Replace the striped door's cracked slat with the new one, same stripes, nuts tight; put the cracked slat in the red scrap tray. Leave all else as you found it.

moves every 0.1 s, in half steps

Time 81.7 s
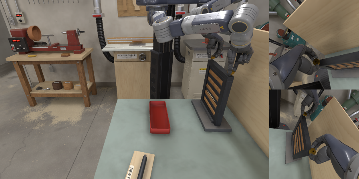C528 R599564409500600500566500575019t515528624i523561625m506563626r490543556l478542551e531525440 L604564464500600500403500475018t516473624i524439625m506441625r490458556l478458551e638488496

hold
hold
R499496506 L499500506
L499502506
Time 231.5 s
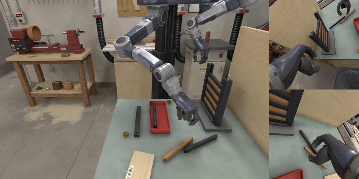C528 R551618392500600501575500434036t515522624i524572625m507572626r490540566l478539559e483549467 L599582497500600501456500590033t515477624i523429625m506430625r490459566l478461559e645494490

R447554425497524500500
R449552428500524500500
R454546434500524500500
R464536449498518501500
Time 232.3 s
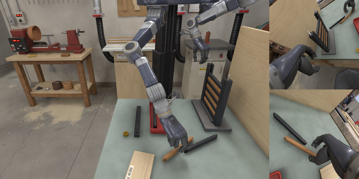C528 R538632373500600501559500420036t515522624i524572625m507572626r490540566l478539559e495555461 L599582497500600501456500590033t515477624i523429625m506430625r490459566l478461559e645494490

hold
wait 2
R503496503
R501494502
R501496502
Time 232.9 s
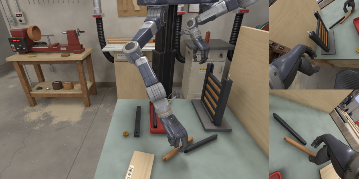C528 R538631372500600500559500420036t515522624i524572625m507572626r490540566l478539559e495555461 L599582497500600501456500590033t515477624i523429625m506430625r490459566l478461559e645494490

hold
hold
hold
R504514505t500505500i500495500m500494500
R508530507
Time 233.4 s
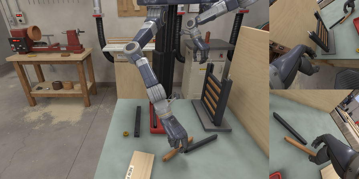C528 R539634373500600501559500420031t515524624i524570625m507569626r490540566l478539559e496556461 L599582497500600501456500590033t515477624i523429625m506430625r490459566l478461559e645494490

R508534507t500505500i500495500m500494500
R503528503t500504500i500495500m500494500
R501518502t500504500i500495500m500494500
Rt500504500i500495500m500494500
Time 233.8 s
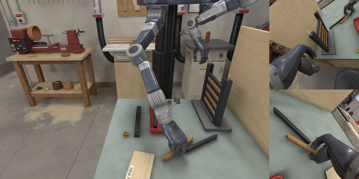C528 R539640373500600501559500420019t515529624i524563625m507562626r490540566l478539559e500559460 L599582497500600501456500590033t515477624i523429625m506430625r490459566l478461559e645494490

Rt500504500i499495500m500494500
R501496504t500504500i500495500m500494500
Rt499500500i500495500m500499499
Rt500502500i500498500m499497499
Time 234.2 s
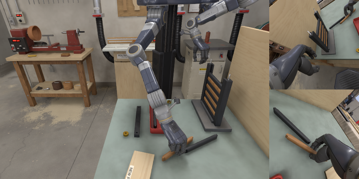C528 R539639373500600500559500420015t515529625i524559626m507559626r490540566l478539559e500559461 L599582497500600501456500590033t515477624i523429625m506430625r490459566l478461559e645494490

Rt500510497i499497498m499494497r500500499
Rt501518494i498494497m499491496r500500497l501500497
Rt502523492i498491496m499489495
Rr500500497
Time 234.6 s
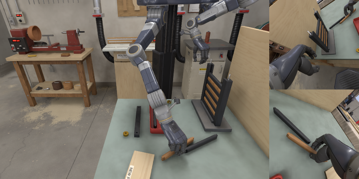C528 R539640373500600501559500420012t516532624i523559625m506558626r490540563l479539557e500559461 L599582497500600501456500590033t515477624i523429625m506430625r490459566l478461559e645494490

R501494502r500500497l501501498e499492496
R501478502l501501498e489484496
R500456503r500500497l500500498
R501430504r500500497l500500498
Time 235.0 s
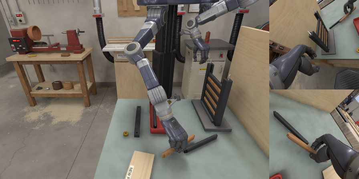C528 R539634373500600500559500420012t516532624i523559625m506558626r490540560l479540554e497556460 L599582497500600501456500590033t515477624i523429625m506430625r490459566l478461559e645494490

R501408504
R500396503500502500500r500501497l500501498e461448496
R503394503e465444495
R504394505e472446494
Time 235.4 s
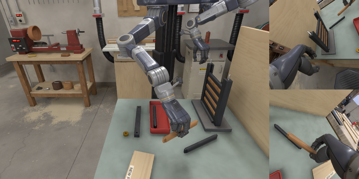C528 R539612373500600500559500419012t516532624i523559625m506558626r490541557l478541552e488546460 L599582497500600501456500590033t515477624i523429625m506430625r490459566l478461559e645494490

R504392505500498500500t501520493r500501499l500501499e478448495
R506392508500496500500e481448495
R512394511501496502500e485446494
R517396517501494502500r500501499e491446489
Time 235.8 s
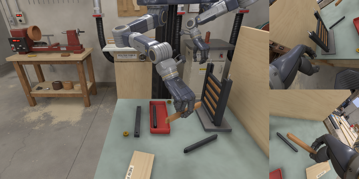C528 R541588374499600500561501420012t515532624i523559625m506558626r490542557l478542551e483534460 L599582497500600501456500590033t515477624i523429625m506430625r490459566l478461559e645494490

R523396522503492503500e494446492
R530400527503488503500e500448490
R538406534504486505500e504446489
R545414543505482506500
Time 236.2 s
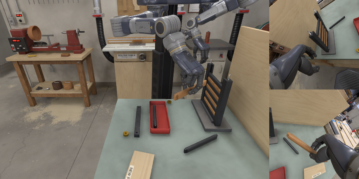C528 R547568380496600502568504426012t515532624i523559625m506558626r490542556l478542551e482522458 L599582497500600501456500590033t515477624i523429625m506430625r490459566l478461559e645494490

R554424551505478509500
R563436559505476509500
R571450566506474508500e525464480
R575466571508470509500e531468478
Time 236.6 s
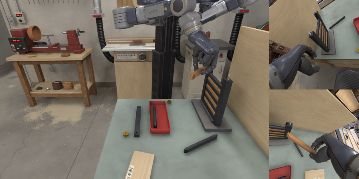C528 R561555393488599504580512441012t515532624i523559625m506558626r490542556l478542551e485513455 L599582497500600501456500590033t515477624i523429625m506430625r490459566l478461559e645494490

R578478571506468511500t500520493r499501500e538474474
R579490572506470511500e544482472
R580494574506470511500e549484471
R580498577507470512500e557486469
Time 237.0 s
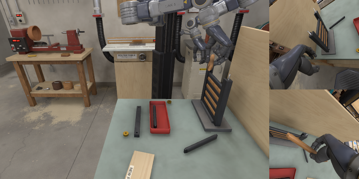C528 R578553409479598505590521462012t515532624i523559625m506558626r490543556l478542551e494508449 L599582497500600501456500590033t515477624i523429625m506430625r490459566l478461559e645494490

R579500575507470512500e565488468
R579500575506468511500e569490470
R577500574506470511500e571492473
R568512566505474509500e569498478
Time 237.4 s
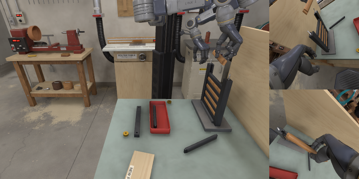C528 R594554424469595503594531484012t515532624i523559625m506558626r490543556l478542551e509505443 L599582497500600501456500590033t515477624i523429625m506430625r490459566l478461559e645494490

R557526554505478506500e556508483
R539546538504484505500
R523562525503490503500
R511558514
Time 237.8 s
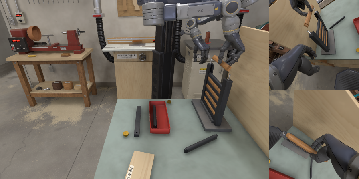C528 R602565432465594502594535496012t515532624i523559625m506558626r490543556l478542551e518509440 L599582497500600501456500590033t515477624i523429625m506430625r490459566l478461559e645494490

R505540506
R501520504500500500500
hold
hold
hold
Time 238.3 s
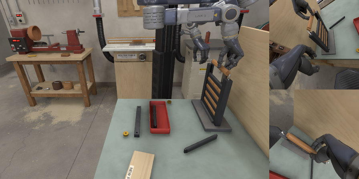C528 R602569432465594502594535496012t515532624i523559625m506558626r490543556l478542551e519513440 L599582497500600501456500590033t515477624i523429625m506430625r490459566l478461559e645494490

R500502500
R500506500500498500500
R500508503
R500508503497498500500
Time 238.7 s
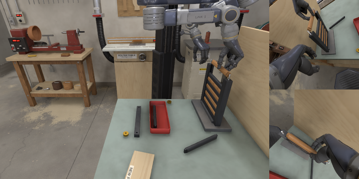C528 R602570432465594502594535496012t515532624i523559625m506558626r490543556l478542551e519513440 L599582497500600501456500590033t515477624i523429625m506430625r490459566l478461559e645494490

R500506503
R498504504
hold
R499502506e500498500
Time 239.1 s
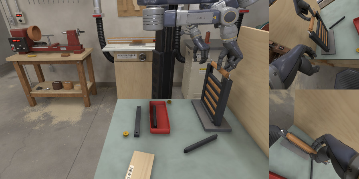C528 R602571432466594501594534497012t515532624i523559625m506558626r490543556l478542551e518514440 L599582497500600501456500590033t515477624i523429625m506430625r490459566l478461559e645494490

R501502507503500500500e500498500
R501502507
R501502507504500499500
hold
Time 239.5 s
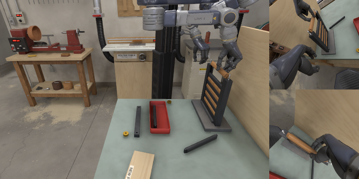C528 R602572433466594503594534497012t515532624i523559625m506558626r490543556l478542551e518514440 L599582497500600501456500590033t515477624i523429625m506430625r490459566l478461559e645494490

R501502504503500500500
R504502502
R507502502502500499500
R507500502500500497500
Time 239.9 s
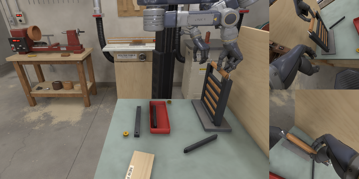C528 R602572432466594504594534498012t515532624i523559625m505558626r490543556l478542551e519515440 L599582497500600501456500590033t515477624i523429625m506430625r490459566l478461559e645494490

R504496502499500493500
R498496501496500483500t500521493i498490497m500491496
R496496501496500475500
R494498499497500471500
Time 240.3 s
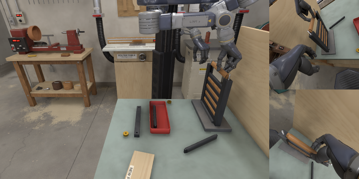C528 R602573432477597503597524497012t515531624i523558625m506558626r490543556l478542551e513518441 L599582497500600501456500590033t515477624i523429625m506430625r490459566l478461559e645494490

R493500501496500470500e442538521
R493502501496500473500
R491504502497500477500
R494508502497500484500
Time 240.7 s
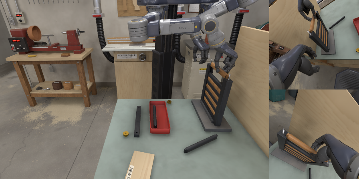C528 R601573432497600501600503497012t515531624i523558625m506558626r490543556l478542551e501526446 L599582497500600501456500590033t515477624i523429625m506430625r490459566l478461559e645494490

R500510503
hold
R501502502
hold
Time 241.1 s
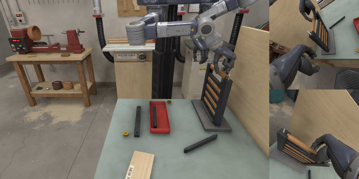C528 R601575432500600500600500497012t515531624i523558625m506558626r490543556l478542551e500529447 L599582497500600501456500590033t515477624i523429625m506430625r490459566l478461559e645494490

hold
R501518502503500500500
R500534500506500501500e504518502
R500538500507500499500e503520503
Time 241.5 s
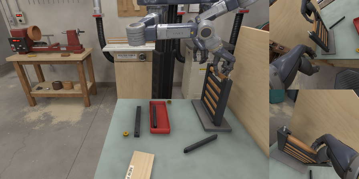C528 R601578432500600502600500497012t515531624i523558625m506558626r490543556l478542551e500531447 L599582497500600501456500590033t515477624i523429625m506430625r490459566l478461559e645494490

R501532502
R501520502
hold
R500500503
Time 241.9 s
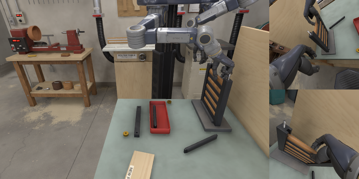C528 R601583432500600504600500497012t514531624i523558625m506558626r490543556l478542551e500533448 L599582497500600501456500590033t515477624i523429625m506430625r490459566l478461559e645494490

hold
Rt500516495i499492497m500493497
Rt500505499i500497499m500498499
Rt500499500i500501500m500501500
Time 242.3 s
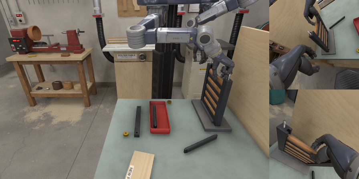C528 R601583432500600504600500497013t515530625i523559625m506558626r490543556l478542551e500533448 L599582497500600501456500590033t515477624i523429625m506430625r490459566l478461559e645494490

Rt500498500i500502500m500502500
R500496503t500497500i500503500m500503500
R503480503t500496500i500504500m500504500
R501462504t500490500i500512500m500513500r500498503l501498502
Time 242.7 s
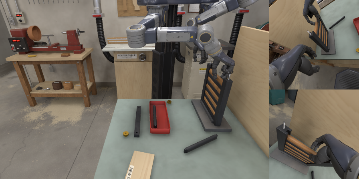C528 R601580432500600504600500497021t514526625i523563625m506562626r490543556l478542551e500533447 L599582497500600501456500590033t515477624i523429625m506430625r490459566l478461559e645494490

R494450505500502500500t500494500r501497504l501498503
R485448504500504500500r500498506l501498506e487468500
R471466505500510500500
R454490506500516500500i501500500m500500499r500500503l500500502
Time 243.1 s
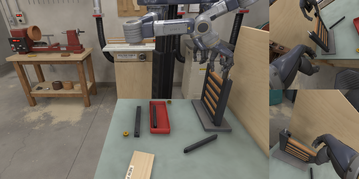C528 R596572432500600504600500491036t514521625i523572625m506573626r490540563l479539557e497527448 L599582497500600501456500590033t515477624i523429625m506430625r490459566l478461559e645494490

R429512508498522501500r500500502l500500502
R414526505498528501500r500500502
R417540495500532500500r500500502e432514560
R428550481500534500500r500500502l500500501
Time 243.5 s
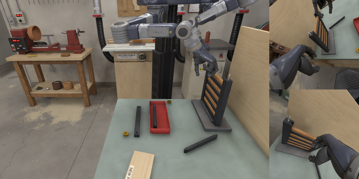C528 R581577432501600503596500473036t514521625i524572625m506572625r490540565l478539559e481530460 L599582497500600501456500590033t515477624i523429625m506430625r490459566l478461559e645494490

R449560462500536503500
R470568444500536503500
R486572434498532501500
R493572431498530501500e522532490
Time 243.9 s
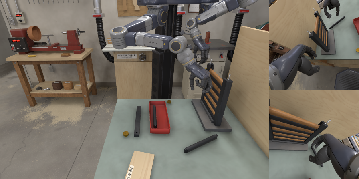C528 R573594419501600503585501447036t514521625i524572625m506572625r490540566l478539559e479537464 L599582497500600501456500590033t515477624i523429625m506430625r490459566l478461559e645494490

R495570430497532503500e529532485
R493570431497532503500e531536485
R494570433497532500500e537540485
R495570430497532500500e541540485
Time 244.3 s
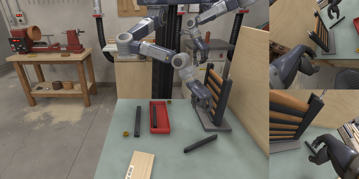C528 R571608405501600502571501430036t514521625i524572625m506572625r490540566l478539559e485544461 L599582497500600501456500590033t515477624i523429625m506430625r490459566l478461559e645494490

R496570428498532501500e547538482
R496570428498532501500e553538483
R497566433496530501500e556534483
R498560440496526501500
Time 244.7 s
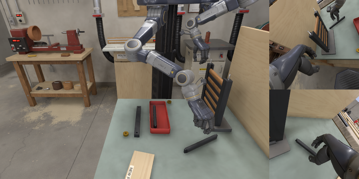C528 R570626387500600501551501414036t514521625i524572625m506572625r490540566l478539559e496552458 L599582497500600501456500590033t515477624i523429625m506430625r490459566l478461559e645494490

R499544454497520500500
R499530470498514501500
R499512486498508501500
hold
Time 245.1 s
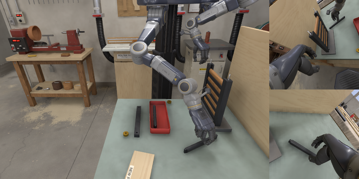C528 R569632381500600501543501410036t514521625i524572625m506572625r490540566l478539559e503555456 L599582497500600501456500590033t515477624i523429625m506430625r490459566l478461559e645494490

R501496502
hold
R503500503t501505500i500495500m500496500
R504514505500502500500t501506500
R505530506t500506500i500495500m500496500
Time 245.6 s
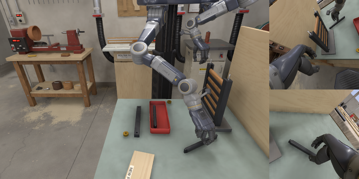C528 R570633382500600501542501409029t515525625i524568625m506570625r490540566l478539559e504556456 L599582497500600501456500590033t515477624i523429625m506430625r490459566l478461559e645494490

R504534505500502500500t500505500i500494500m500496500
R503530503t500505500i500495500m500496500
R500516503t500505500i500494500m500496500
R501504504t500505500i500494500m500496500
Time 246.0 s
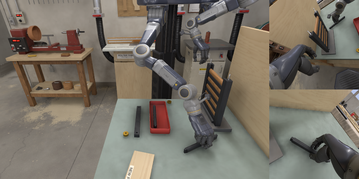C528 R570639382500600501542501409018t515531625i524562626m506565625r490540566l478539559e507559457 L599582497500600501456500590033t515477624i523429625m506430625r490459566l478461559e645494490

Rt500505500i500494500m500496500
Rt500500499i499499499m500496500
Rt500500499i499500499m500495500
Rm500498500
